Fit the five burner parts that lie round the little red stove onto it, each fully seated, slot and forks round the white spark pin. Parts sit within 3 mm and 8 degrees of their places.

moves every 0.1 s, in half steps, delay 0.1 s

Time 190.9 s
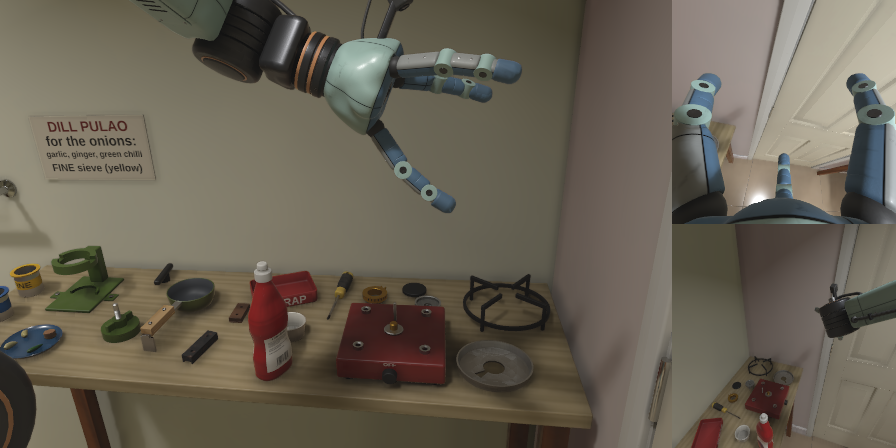C524 R532533384591536481473518406142t500418647i571541647m429541647e432468334

hold
B504499501
B515495505
B530490510
B543485514
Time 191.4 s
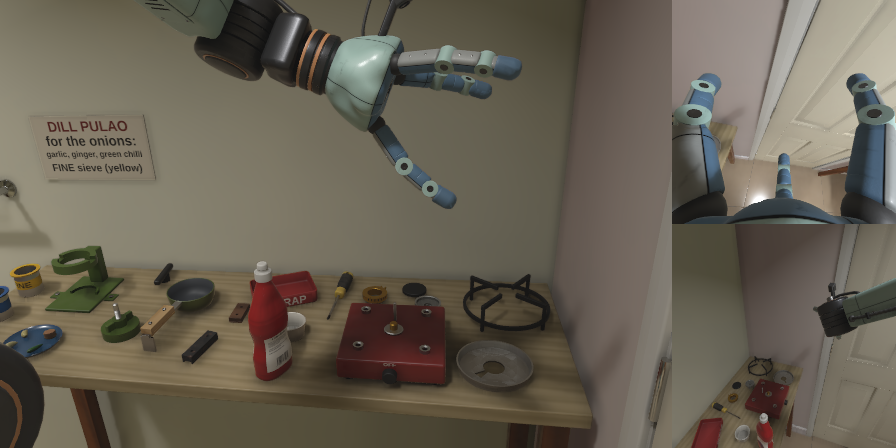C524 R533532388592535482474519405142t500418647i571541647m429541647e433468336

B550483516
B553482516
B553483516
B546485515
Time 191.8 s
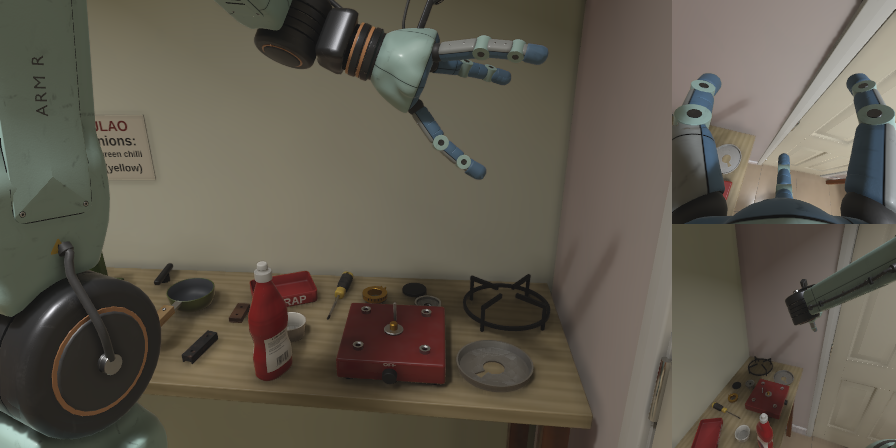C524 R546533411592536486478518404142t500418647i571541647m429541647e447468353

B536488512
B522492507
B508497503
hold
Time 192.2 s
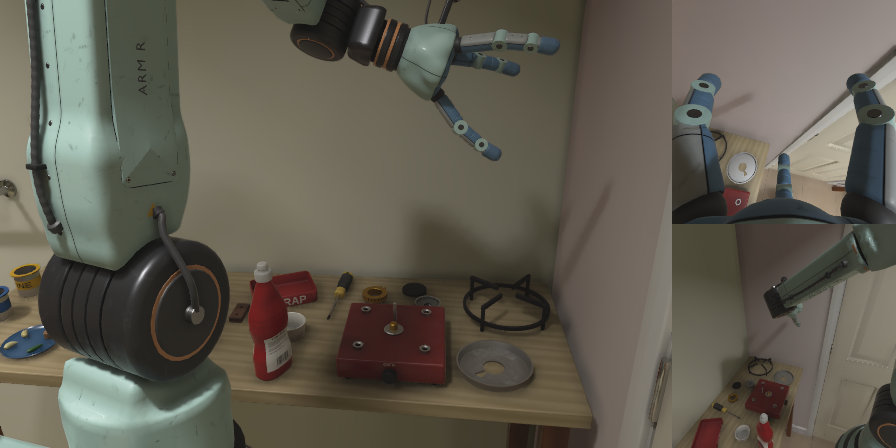C524 R554534427593536488481518403142t500418647i571541647m429541647e458468367

hold
hold
hold
hold
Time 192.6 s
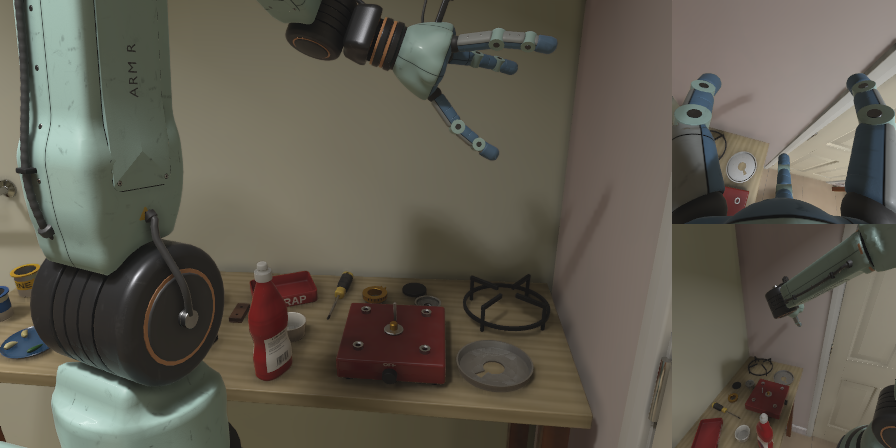C524 R553533426593536489481518403142t500418647i571541647m429541647e457468366

hold
Rt500501500i499500500m501500500
R496508499505502504500t500503501i496498502m504498502
R492518498510504507500t500513504i483490505m517490505
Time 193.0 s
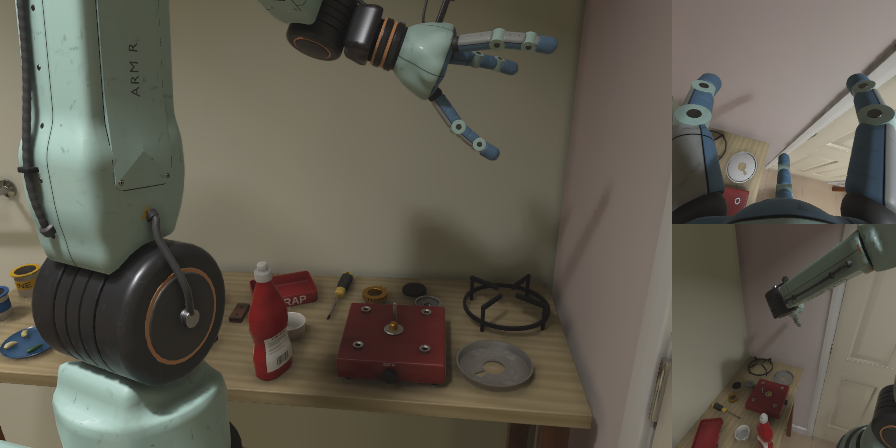C524 R553533426593536489481519404142t500419647i570541647m430541647e458468367

R487534494519506514500t500504501i495497502m505497502
R482550490529510521500t500513503i482490504m518490504
R480560490534514525500t500498499i503502499m497502499
R480568490538518528500t500510501i487492501m513492501
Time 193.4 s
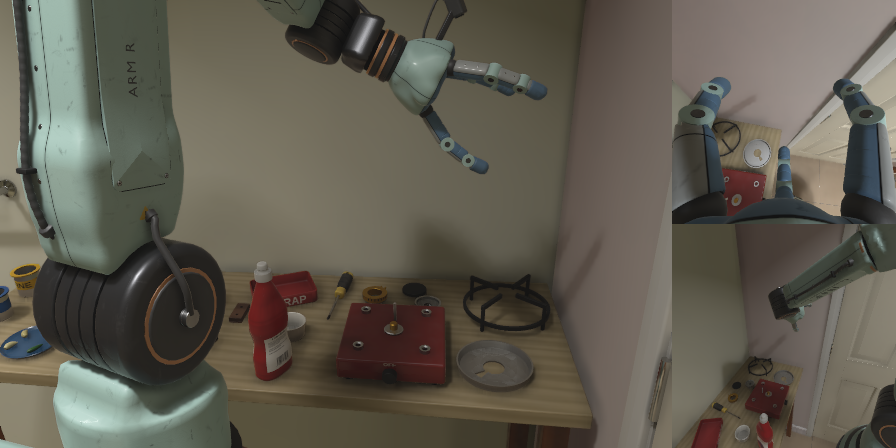C524 R549542424587549491472532409118t500430650i557533651m443533651e457468366

R482574490537520530500t500497498i506503497m494503497
R485574494535520531500t500493497i510506496m490506496
R487580496535524531500
R490582499533526531500
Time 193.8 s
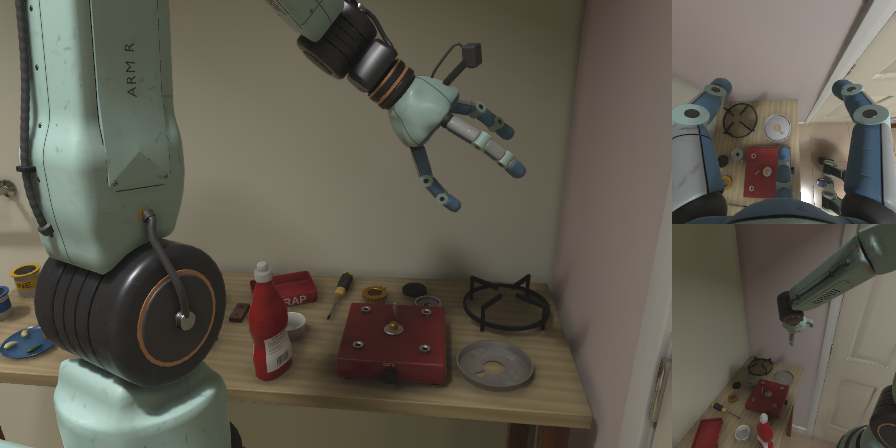C524 R545559423573569495451546426128t500426648i562536649m438536649e458468366

R494584500530528532500
R497586503528528533500
R502590507526530533500
R508594509522532532500
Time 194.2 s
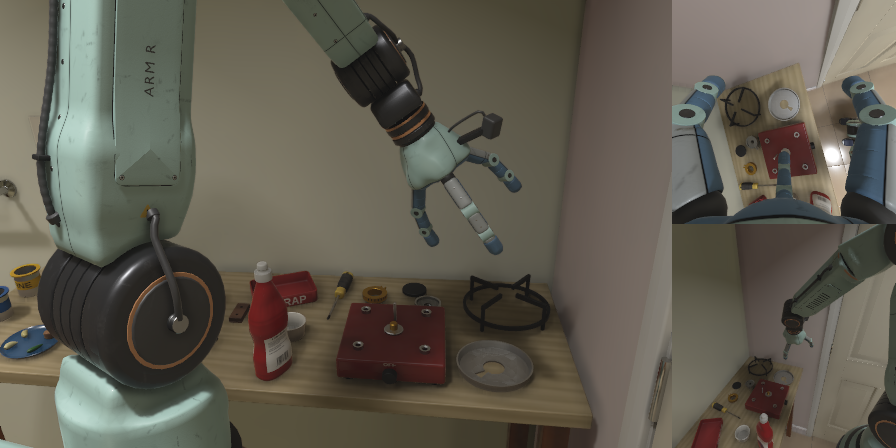C524 R544579423553585498426545451138t500422647i567539647m433539647e464470373

R511598514520534531500
R516602517517536532500
R523606521516536532500
R526606524514536531500
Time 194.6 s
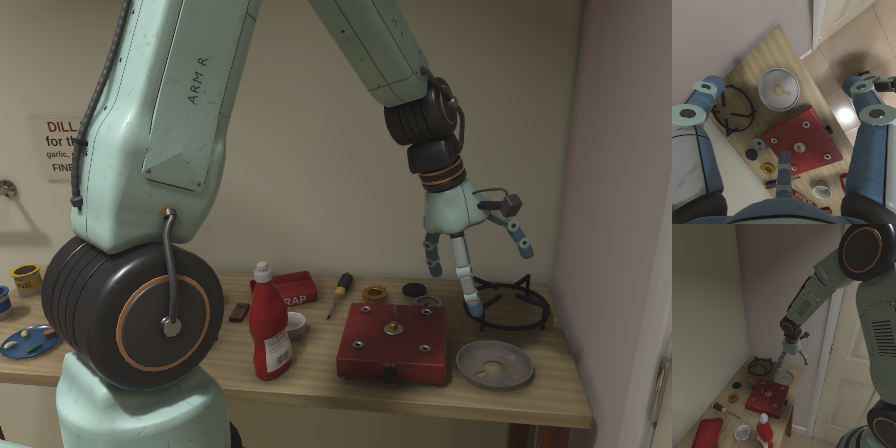C524 R546601427531595500407530479139t500422647i567539647m433539647e479477386

R531606528510536530500
R535604529507534527500
R535594529504530522500
R534582527501526519500
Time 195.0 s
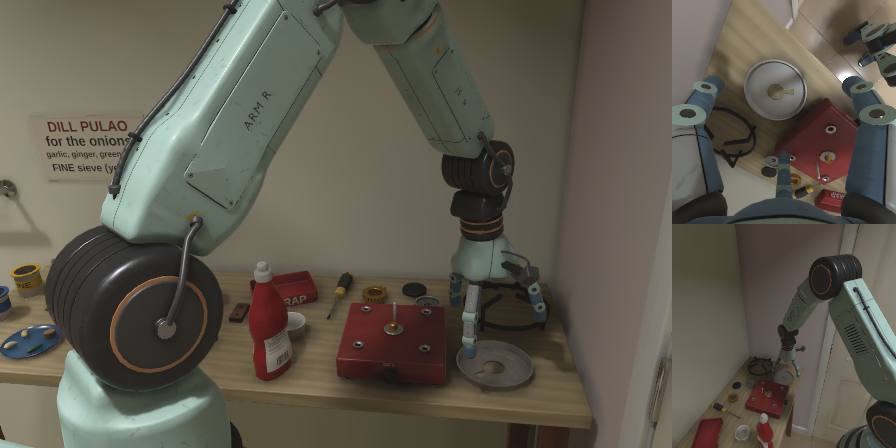C524 R553625433509600500401509506139t500422647i567539647m433539647e499493399

R525560520500518513500
R515538513502510509500
R507516506501506502500
hold
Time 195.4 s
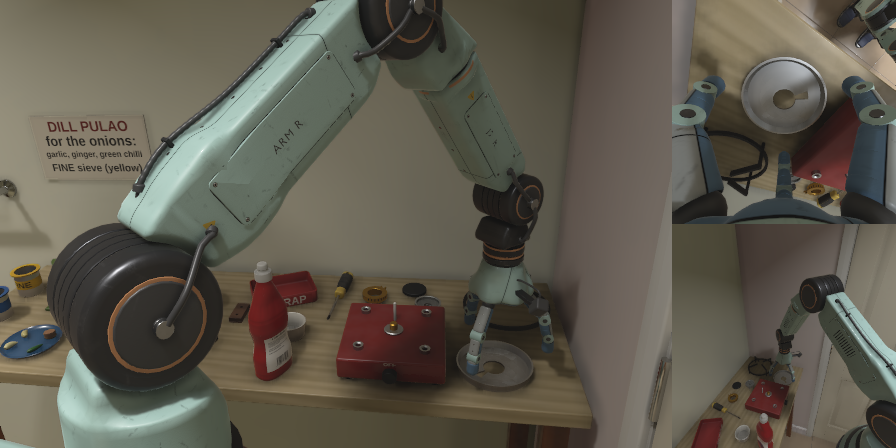C524 R557636437500600500402500518139t500422647i567539647m433539647e510507405

hold
hold
R498498499500484500500
R498500499500470500500
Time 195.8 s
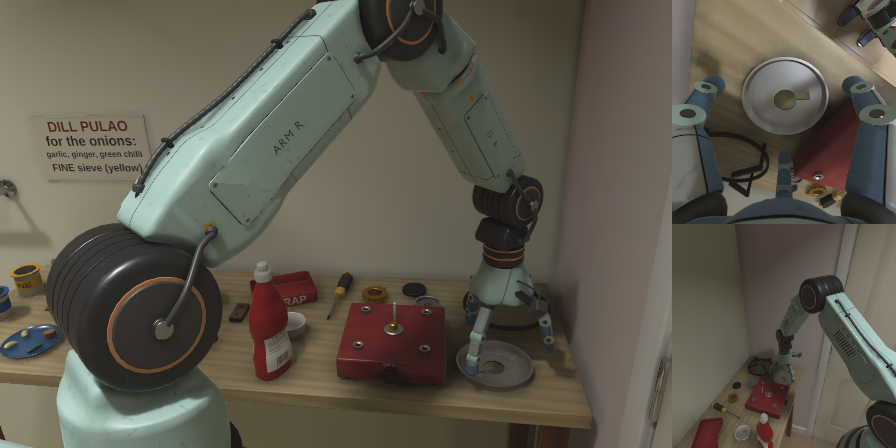C524 R557636437500600500401500517139t500422647i567539647m433539647e510508405

R498508501500468500500
R498516501500472500500
R498512501500482500500
R500506500
